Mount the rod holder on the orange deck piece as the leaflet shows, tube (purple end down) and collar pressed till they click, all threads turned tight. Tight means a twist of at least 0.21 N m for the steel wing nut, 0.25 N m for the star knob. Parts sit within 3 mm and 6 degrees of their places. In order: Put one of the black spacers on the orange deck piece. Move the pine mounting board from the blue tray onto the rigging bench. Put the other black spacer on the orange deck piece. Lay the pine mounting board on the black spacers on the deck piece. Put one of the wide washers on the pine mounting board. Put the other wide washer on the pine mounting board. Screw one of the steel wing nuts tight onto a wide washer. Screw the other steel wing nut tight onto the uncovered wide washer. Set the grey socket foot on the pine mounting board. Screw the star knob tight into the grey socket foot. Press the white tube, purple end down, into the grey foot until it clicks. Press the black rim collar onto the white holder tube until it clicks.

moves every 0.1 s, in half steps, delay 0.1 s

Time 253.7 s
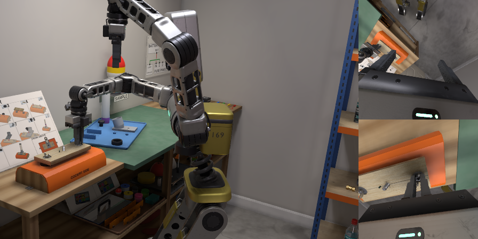C516 R402654644500600499559501581012e443596704 L453554568500600500511500401110e504535531

R501500502502610499500
R501500502502610499500
R501500502502610499500
R501500502502606499500
R501500502502568499500
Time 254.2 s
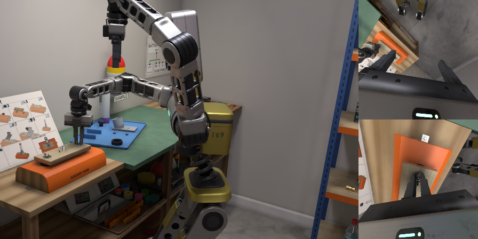C516 R402654645500600499598500480012e443595704 L453554568500600500511500401110e504535531

R500500500502526499500
hold
hold
R501500502499498498528
hold
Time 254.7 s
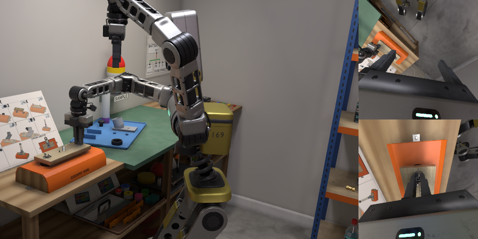C516 R402654645500600500595500469013e443595704 L453554568500600500511500401110e504535531

R500500500500500500500
hold
R499500498500494500500e500494500
R500500500500454500500e501494502
R500500500500410500500
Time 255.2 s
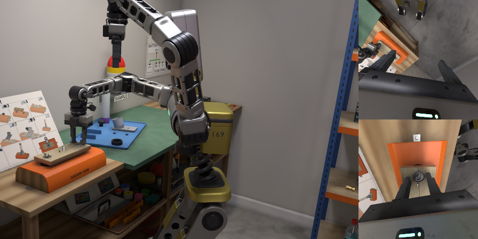C516 R402654645501600500597499475040e443595704 L453554568500600500511500401110e504534531

R500500500500388500500
R500498500498382501500
R500500500498382501500
R500500500500382500500
R500500500500382500500
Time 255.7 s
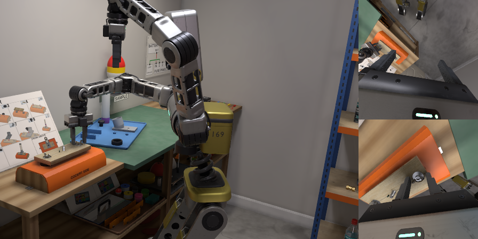C516 R402654645501600500559500581040e443597704 L453554568500600500511500401110e504534531

R500500500500384500500e501498502
R500500500498384501500
R500500500498382501500
R500500500500382500500
R500500500500382500500
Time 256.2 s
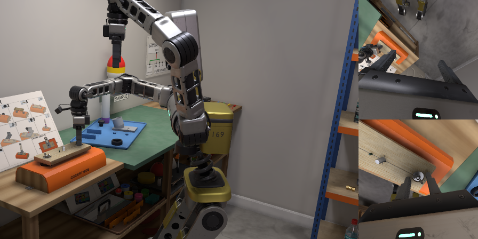C516 R403654645500600500463500593040e443597704 L453554568500600500511500401110e504534531

R500500500499382498500
R500500500499382498500e501498502
R500500500498382501500
R500500500498384501500
R500500500500384500500
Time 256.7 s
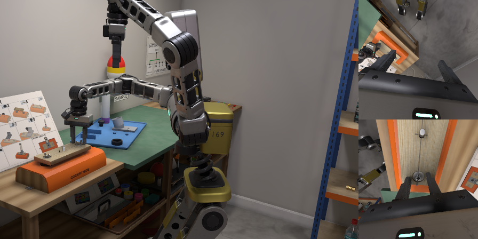C516 R403654645501600500400501507040e443598704 L453554568500600500511500401110e504534531

R500500500500382500500
R500500500500382500500
R500500500500382500500e501496502
R500500500497382500500
R500500500499382498500
